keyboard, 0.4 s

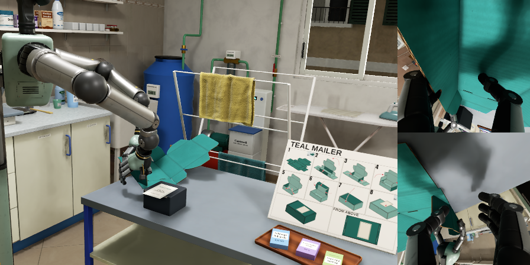R -238 586 1512, -32 82 48, -90 -11 -41, 56, tips 0 -37 145, 23 36 147, 0 36 147, -23 37 146. L -255 609 1695, -8 90 -43, 87 27 41, 55, tips 0 37 144, 23 -36 146, 0 -35 146, -23 -34 147. Base. Camera 639, 1 25 97, 100 -5 0

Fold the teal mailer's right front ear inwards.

R> d23 f12 w58 L> z21 thumb 0 -1 0 ring 0 -1 1
